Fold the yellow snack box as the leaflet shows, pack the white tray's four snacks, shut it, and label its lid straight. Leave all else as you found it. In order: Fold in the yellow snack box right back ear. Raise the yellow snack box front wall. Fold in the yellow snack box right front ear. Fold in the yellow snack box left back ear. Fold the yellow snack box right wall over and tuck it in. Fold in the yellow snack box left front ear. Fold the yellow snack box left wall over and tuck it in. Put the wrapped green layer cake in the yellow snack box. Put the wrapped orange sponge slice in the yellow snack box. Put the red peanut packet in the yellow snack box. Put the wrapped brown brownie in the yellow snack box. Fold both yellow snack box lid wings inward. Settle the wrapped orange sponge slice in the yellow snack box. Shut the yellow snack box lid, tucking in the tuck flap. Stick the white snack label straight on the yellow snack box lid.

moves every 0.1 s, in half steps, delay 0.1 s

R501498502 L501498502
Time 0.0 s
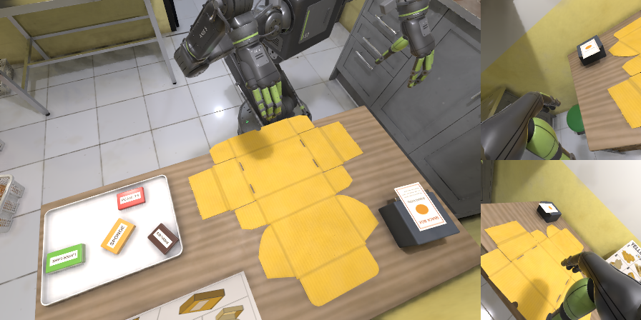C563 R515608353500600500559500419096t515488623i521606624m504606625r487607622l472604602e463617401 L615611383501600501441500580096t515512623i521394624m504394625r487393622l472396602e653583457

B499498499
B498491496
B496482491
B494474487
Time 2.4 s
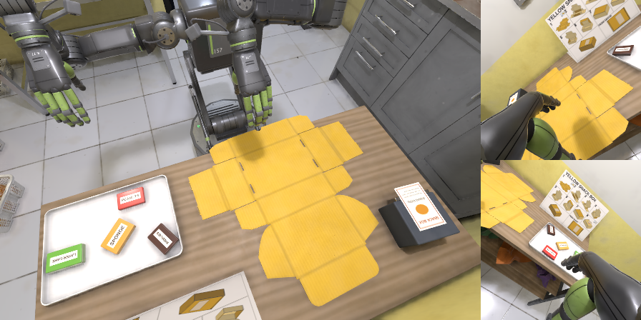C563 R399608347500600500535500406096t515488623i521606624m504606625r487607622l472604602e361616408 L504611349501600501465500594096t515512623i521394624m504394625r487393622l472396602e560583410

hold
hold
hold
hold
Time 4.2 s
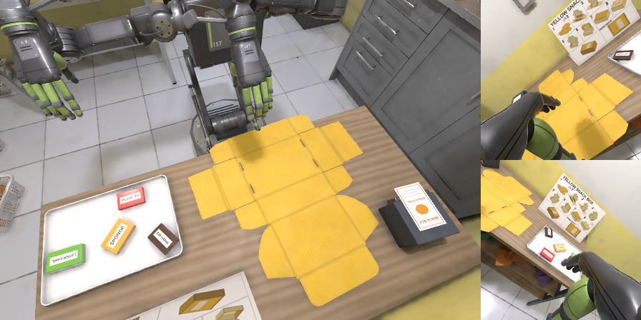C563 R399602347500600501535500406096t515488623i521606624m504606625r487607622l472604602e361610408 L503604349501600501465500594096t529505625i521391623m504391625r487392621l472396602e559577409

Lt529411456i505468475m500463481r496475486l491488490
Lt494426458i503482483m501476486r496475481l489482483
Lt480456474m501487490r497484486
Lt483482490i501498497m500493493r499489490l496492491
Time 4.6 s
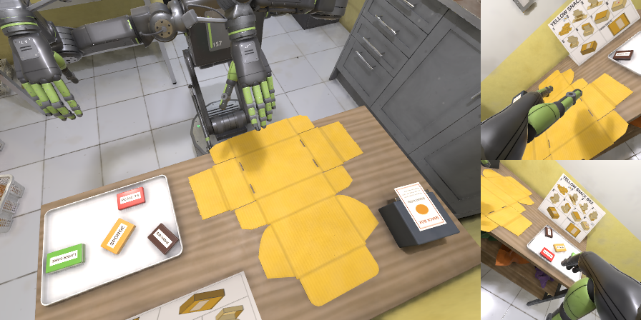C563 R399602347500600501535500406096t515488623i521606624m504606625r487607622l472604602e361610408 L503604349501600501465500594045t576416585i526359600m504354609r484366608l464386595e559577409

Lt489494498l498496495
Rt502501500i500501500 Lt494497498r500498498l499498497
Rt524515503i501509496m500505499r500501500 Lt497498499i500497496
Rt552545494i502520490m500517497r499510496l499503498 Ll500498498
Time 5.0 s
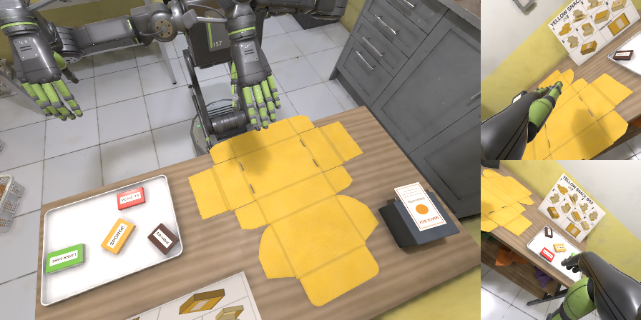C563 R399602347500600501535500406096t515488623i521606624m504606625r487607622l472604602e361610408 L503604349501600501465500594029t556397575i527359601m504347602r483355598l460378587e559577409

Rt557573475i505535476m500530490r498521491l496505496
Rt529589456i505532475m500537481r496525486l491512490
Rt494574457i503518483m501528481r496525482l489518483 Ll500498498
Rt480544474m501515488r497516487 Ll499498498
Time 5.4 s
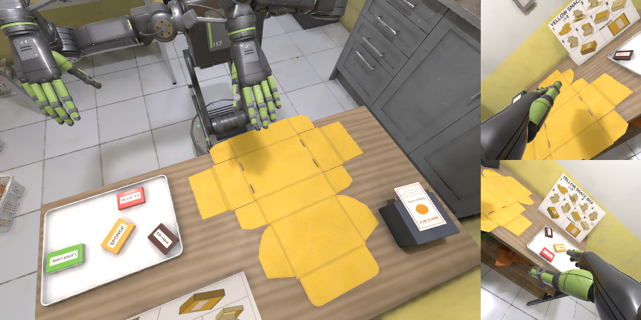C563 R399602347500600501535500406064t579558602i525637604m504637616r485626613l468608600e361610408 L503604349501600501465500594028t556396575i526359601m504347602r483355597l460377585e559577409

Rt483518490i501502497m500506494r499511490l496508491
Rt490506498l498504495
Rt494503499l499502497
Ri500503496 L498500501501500502500l500499499
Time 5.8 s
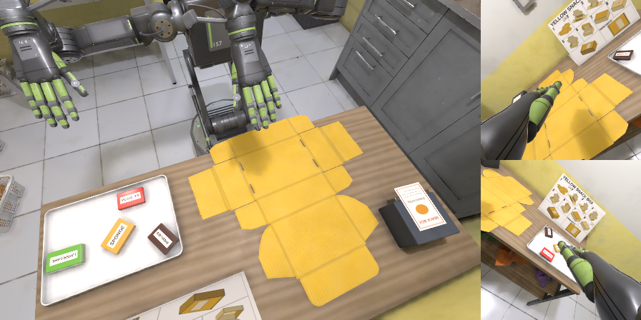C563 R399602347500600501535500406030t559602576i527640601m504653603r483644598l461621588e361610408 L503604349501600501465500594028t556396575i526359601m504347602r483355597l460376585e559577409

Rt499501499l500502497 L491502502502500509500
L482506503501500517500e502504499
L476512506505500526500e506504500
L467512507507498533500e509510498
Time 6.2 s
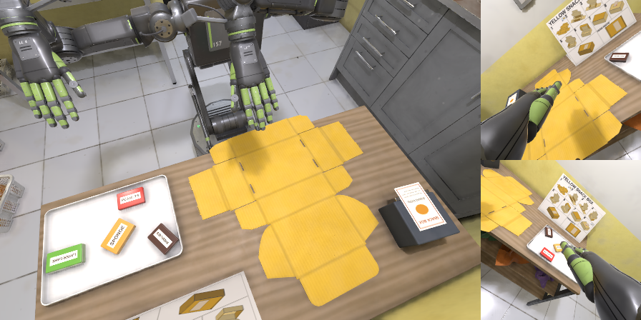C563 R399602347500600501535500406028t556604575i526641601m504653602r483645598l461621588e361610408 L500606349492600502465495594028t556396575i526359601m504347602r483355597l460376584e560578409

L458512509509496542500e509514496
L449508511513494549500e511516497
L442502513517492557500e513520497
L437492516523488567500e516524496
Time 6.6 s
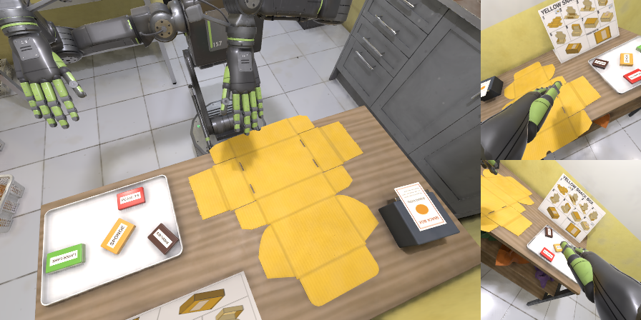C563 R399602347500600501535500406028t556604575i526641601m504653602r483645598l461621587e361610408 L490608351465593509466478592028t556396575i526359601m504347602r483355597l460376583e562580409

L437480517527484574500e519526497
L439466516534480578500e519528497
L446450514543476585500e521532498
L456434508550472589500e525534501
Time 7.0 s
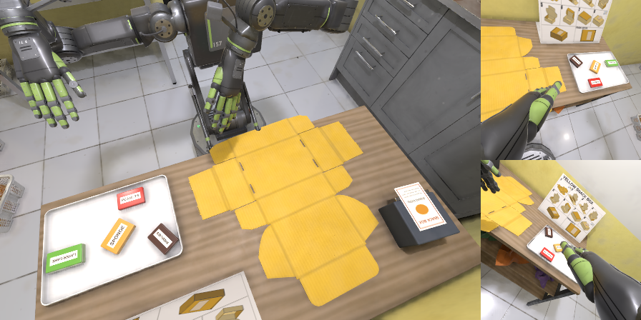C563 R399602347500600501535500406028t556604575i526641601m504653602r483645598l461621587e361610408 L474603355421559519477444579028t556396575i526359601m504347602r483355597l460376583e567586408

L471420498557468593500e525536501
L492410485566466596500e526538503
L517406468574466600500e529542506
L543408450581466602500e526542505
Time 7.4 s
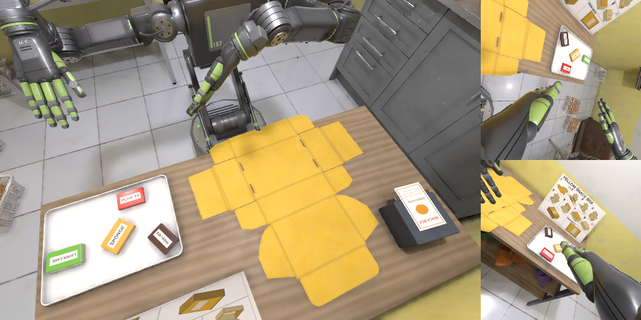C563 R399602347500600501535500406028t556604575i526641601m504653602r483645598l461621587e361610408 L466584354401488507514411544028t556396575i526359601m504347602r483355597l460376583e573593409

L570420435590468602500e528544510
L597440421595468606500e530546513
L618468413599470607500e528548512
L634502407601470607500e525546513
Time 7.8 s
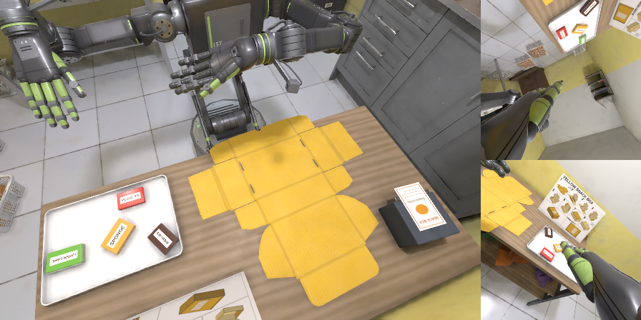C563 R399602347500600501535500406028t556604575i526641601m504653602r483645598l461621587e361610408 L481565337439435455573432498028t556396575i526359601m504347602r483355597l460376583e579602411

L642536409600470609500
L646570419598470609500
L645596435594470608500e525548522
L642616459588468602500
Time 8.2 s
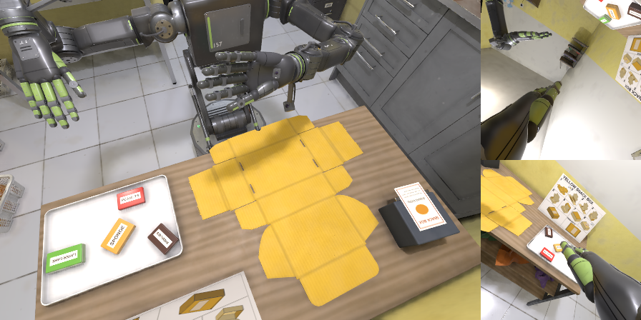C563 R399602347500600501535500406028t556604575i526641601m504653602r483645598l461621587e361610408 L513572315499469405599513494028t556396575i526359601m504347602r483355597l460376583e585611414

L633630484584466594500
L616636508581464587500
L598638528577464580500e524538532
L586624543570464570500e520538531
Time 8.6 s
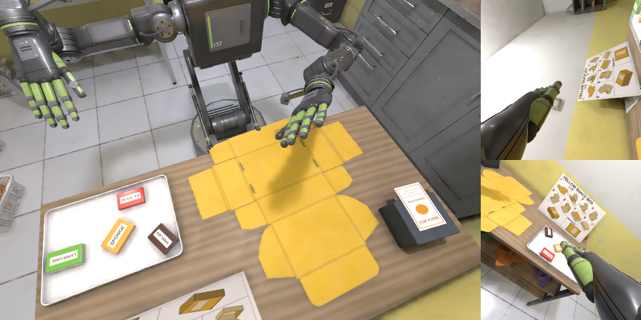C563 R399602347500600501535500406028t556604575i526641601m504653602r483645598l461621587e361610408 L542603309519542411563564544028t556396575i526359601m504347602r483355597l460376583e591621421

L581602552562462559500e521522529
L582582556555458549500e522508527
L577564559549458541500e520500524
L567556563544460535500
